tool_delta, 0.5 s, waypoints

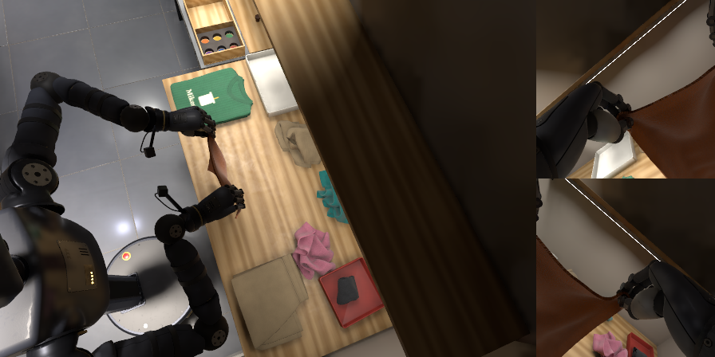R -36 901 244, 41 86 28, 72 -50 48, 0, tips 17 47 122, 23 58 127, 4 52 125, -12 48 122, -28 55 108. L -120 906 443, 49 87 7, -85 50 -16, 0, tips 17 -47 121, 23 -57 126, 4 -53 124, -13 -50 122, -28 -51 109. Base. Camera 2136, 7 95 32, 100 -7 0

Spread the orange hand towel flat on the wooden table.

R501499499t500512495i497484495m500495498r500500500l501499500 L498499498500500500500t504469481i496523488m501508496r500500500l500499500 B500500500
